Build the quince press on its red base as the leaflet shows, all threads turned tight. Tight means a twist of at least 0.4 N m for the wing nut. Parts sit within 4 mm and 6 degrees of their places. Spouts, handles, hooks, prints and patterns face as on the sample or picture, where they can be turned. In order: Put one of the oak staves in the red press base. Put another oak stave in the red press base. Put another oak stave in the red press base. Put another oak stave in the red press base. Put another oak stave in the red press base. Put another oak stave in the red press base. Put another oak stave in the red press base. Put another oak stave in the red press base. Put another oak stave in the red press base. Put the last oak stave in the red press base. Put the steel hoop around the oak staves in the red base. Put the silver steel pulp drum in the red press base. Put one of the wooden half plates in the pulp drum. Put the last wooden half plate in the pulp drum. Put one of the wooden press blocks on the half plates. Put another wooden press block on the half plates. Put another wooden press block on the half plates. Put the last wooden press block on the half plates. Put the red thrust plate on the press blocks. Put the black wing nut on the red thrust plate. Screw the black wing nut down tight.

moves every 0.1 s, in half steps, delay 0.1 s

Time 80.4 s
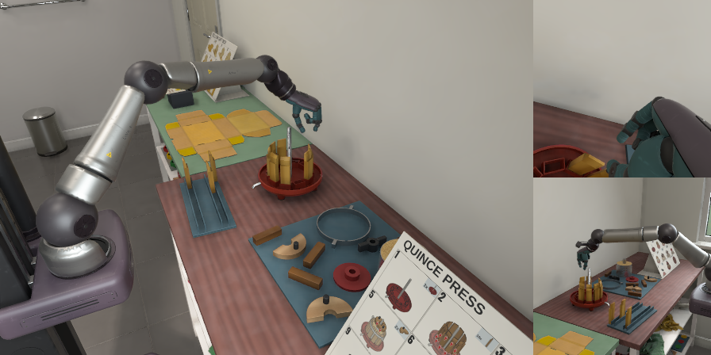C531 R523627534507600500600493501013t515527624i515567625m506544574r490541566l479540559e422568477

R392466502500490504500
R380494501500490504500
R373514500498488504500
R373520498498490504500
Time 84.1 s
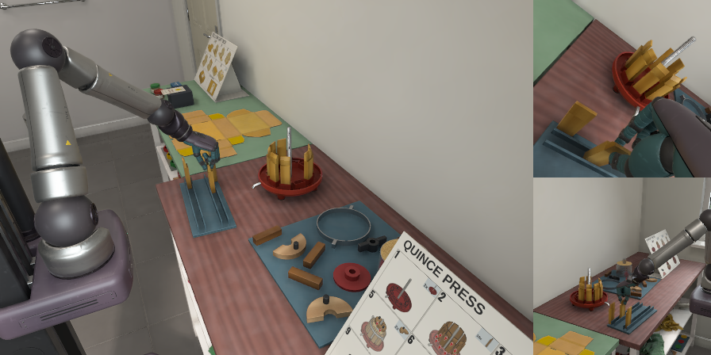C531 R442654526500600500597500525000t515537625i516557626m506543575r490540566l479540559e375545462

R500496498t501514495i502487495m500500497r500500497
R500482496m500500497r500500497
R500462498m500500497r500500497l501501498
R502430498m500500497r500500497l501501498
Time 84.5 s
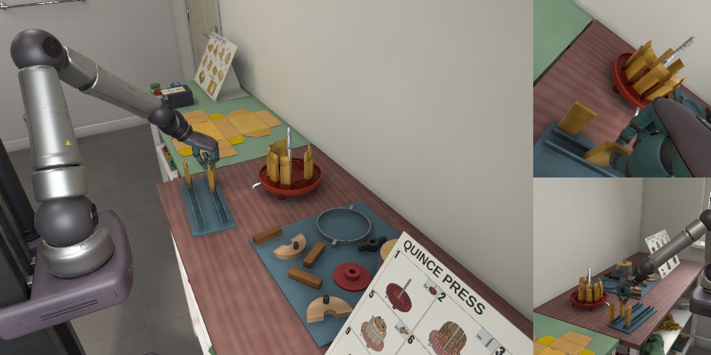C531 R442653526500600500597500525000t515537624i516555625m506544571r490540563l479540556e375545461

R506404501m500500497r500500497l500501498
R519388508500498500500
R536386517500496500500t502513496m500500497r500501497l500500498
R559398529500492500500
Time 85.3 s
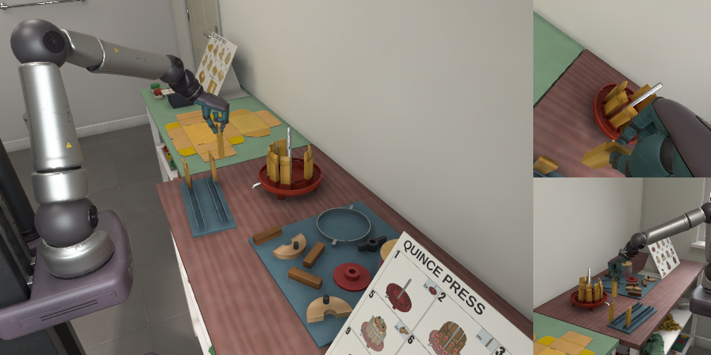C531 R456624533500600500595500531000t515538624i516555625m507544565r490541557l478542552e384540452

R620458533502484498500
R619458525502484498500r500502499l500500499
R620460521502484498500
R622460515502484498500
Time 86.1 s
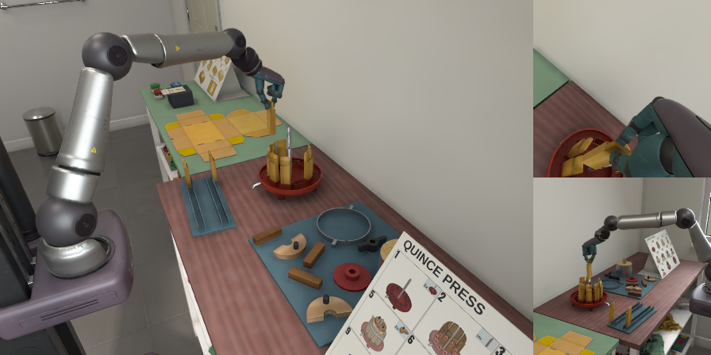C531 R497610542501600500587499549000t515538624i516555625m507545563r490543556l478542551e412550463

R599532505502488498500
R579556503502490498500
R558572501502492498500
R540582500
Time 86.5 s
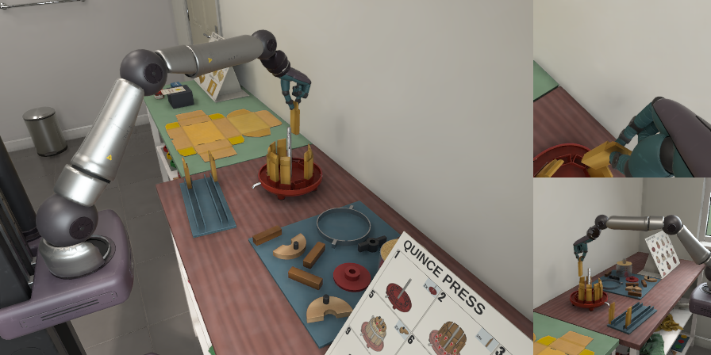C531 R515614544501600500583499556000t515538624i516555625m507545563r490543556l478542551e427560466

R526586500502496500500
R516586499
R510582497
R506568495
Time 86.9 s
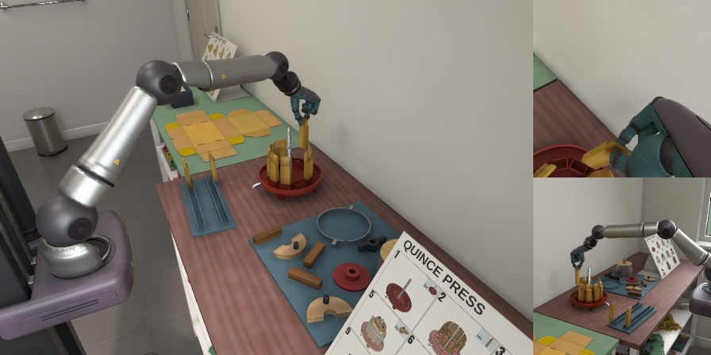C531 R521629544501600501581499558000t515538624i516555625m507545563r490543556l478542551e433566467

R502552496
R500530498
hold
hold
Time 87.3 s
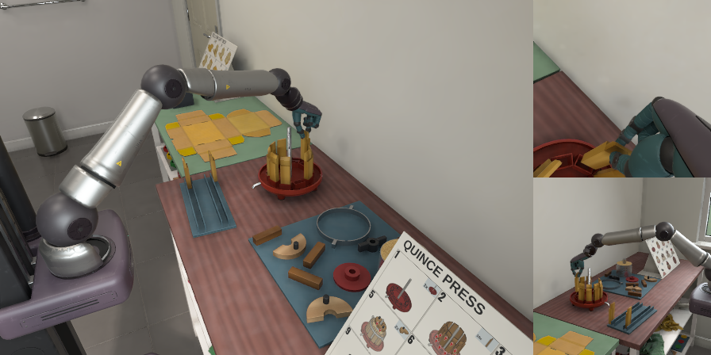C531 R522639544501600501581498558000t515538624i516555625m507545563r490543556l478542551e434569469

hold
hold
R495504494502500498500
R493512491502498496500
R493518493
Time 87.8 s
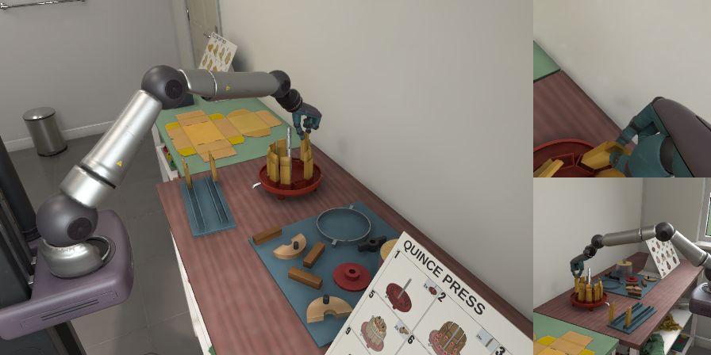C531 R522640544502600501581498558000t515538624i516555625m507545563r490543556l478542551e434569469

R495520494
R498520496
R500522496
R500522498
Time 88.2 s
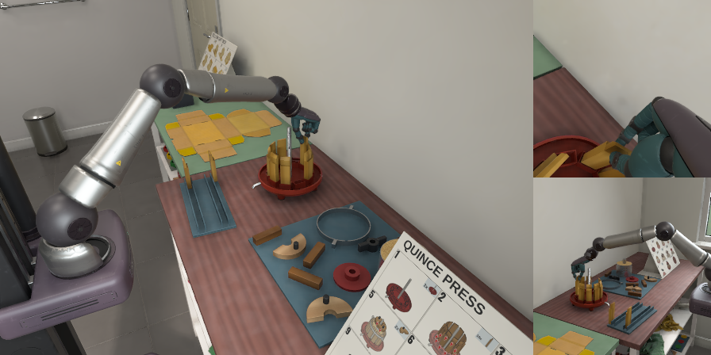C531 R521644543503600502581496559000t515538624i516555625m507545563r490543556l478542551e434568469

R500522498
hold
R498506496
hold
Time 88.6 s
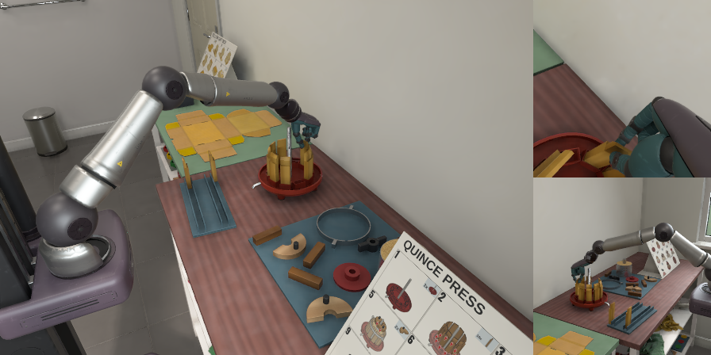C531 R521648543503600502581497559000t515538624i516555625m507545563r490543556l478542551e434570469

hold
hold
R500498498t502510497i501490497
Rt501503499i501497499
Rt500499500i500501500
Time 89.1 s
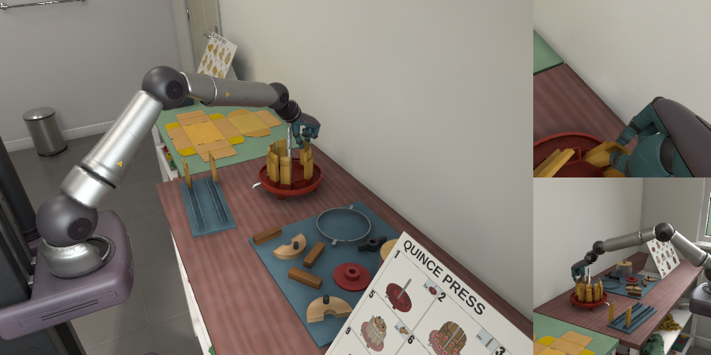C531 R521648543503600502581496559000t515538624i516556625m507545563r490543556l478542551e434570469

Rt500497500i500503500
Rt500496500i499504500
hold
Rm500500502r500499502l500499501
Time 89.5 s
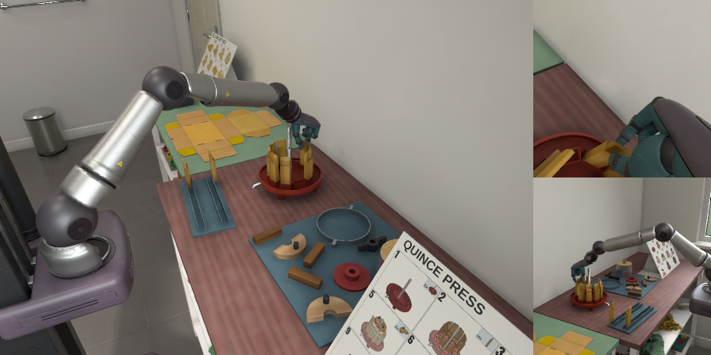C531 R521648543503600502581497559002t515535624i516558625m507545563r490543556l478542551e434570469

Rm500497504r500497504l501497503
Rt500495500i500505500m500500505r500499505l500499504
R498496498m500500504r500499503l501499503
R498490498m500502505r500500502l501499506
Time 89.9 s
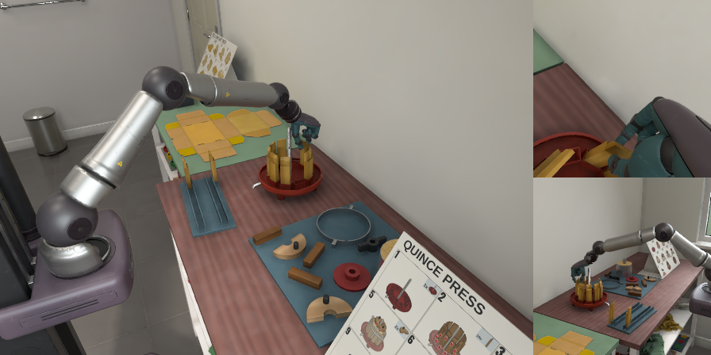C531 R521648543503600502581496559005t515532624i515561626m507543566r490541559l478540553e434570469

R498478498i499502500m500500506r500500502
R500460496t500498500i499502500r500500502
R498432496r500500502
R489408495500502500500i500501500m499500501r500500502
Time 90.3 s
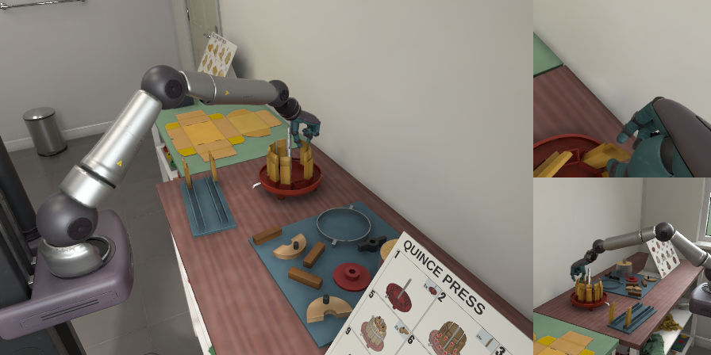C531 R521645544503600502581496559012t515528624i515566626m507544573r490541562l479539559e434569469

R469396495500504500500r500500502
R443398493500506500500r500500502
R413426490500508502500e419436492
R390454486500512502500r500499501e403434491
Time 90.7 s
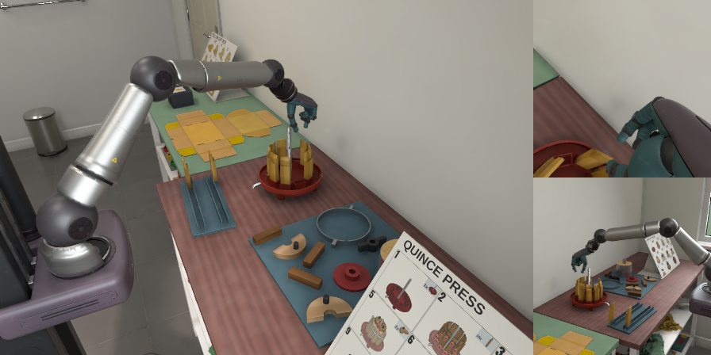C531 R517629543503600502582496557013t515527624i515567626m506544574r490541565l479539559e428562466

R376484486500514502500
R372500484498514502500
R372510484498514500500
R374514484498514502500
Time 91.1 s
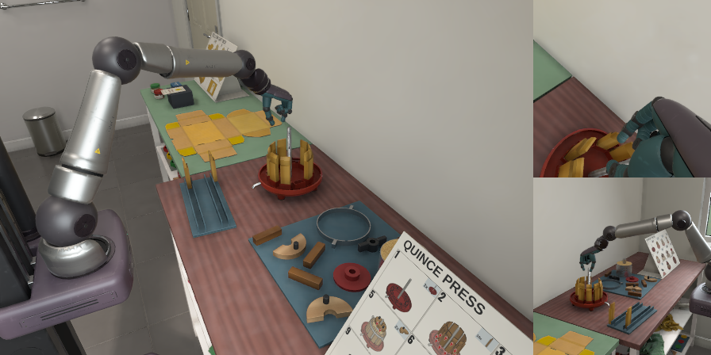C531 R497624541503600502586497551013t515527624i515567626m506544574r490540566l479539559e411551464

R372514484498514502500
R374514484498514502500
R374514484498512500500
R376516486500512500500
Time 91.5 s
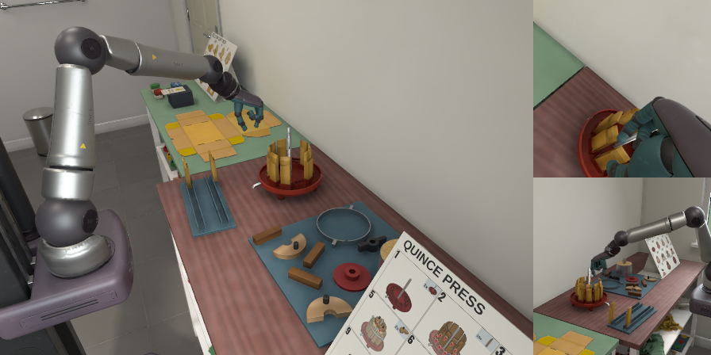C531 R475627539502600501590498544013t515527624i515567626m506544574r490540566l479539559e395545462

R378516485500512502500
R380516485500514502500
R384518487498512502500
R388518486498512502500
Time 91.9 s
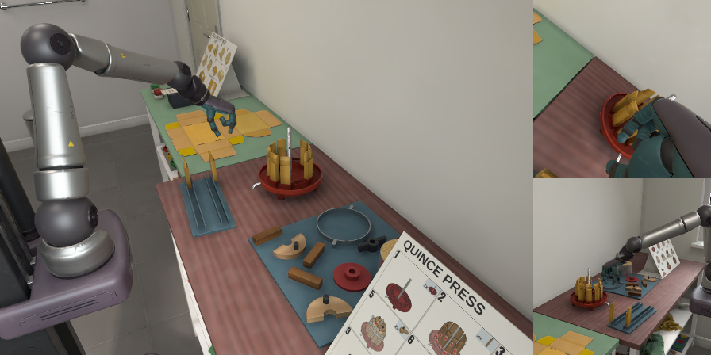C531 R454630537501600501593498537013t515527624i515567626m506544574r490540566l479539559e381542458

R392520486498512502500
R396522488498512502500
R402526487498510500500
R413530488500508500500
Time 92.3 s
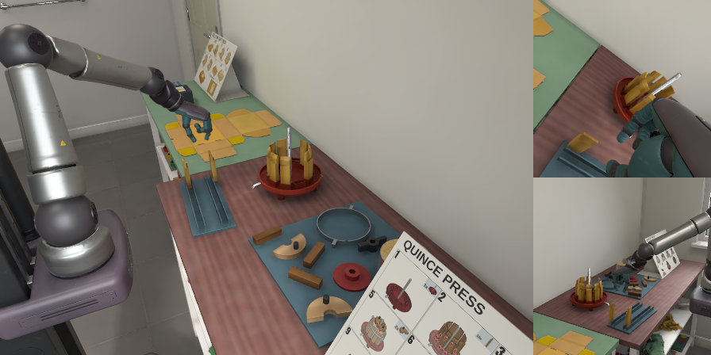C531 R435634535500600500595499530013t515527624i515567626m506544574r490540566l479539559e372541454

R433532490500506500500
R455530494500506502500
R478522496
hold
